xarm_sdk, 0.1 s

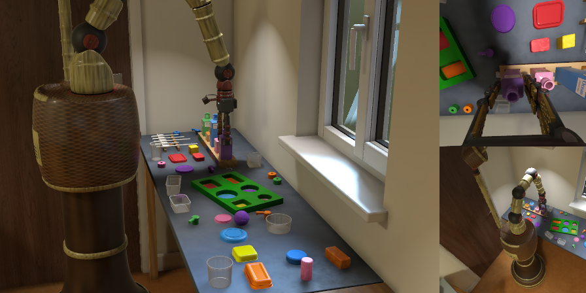R 559 -19 897, 1 0 -100, 10 99 0, 59. Camera -247 -2188 1633, 32 89 -32, 94 -34 0
arm.set_servo_cartesian([558.6, -18.6, 896.7, -179.8, 0.3, 174.1])
arm.set_gripper_position(379)

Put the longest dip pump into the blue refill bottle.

arm.set_servo_cartesian([558.8, -18.6, 911.7, -179.8, 0.2, 174.1])
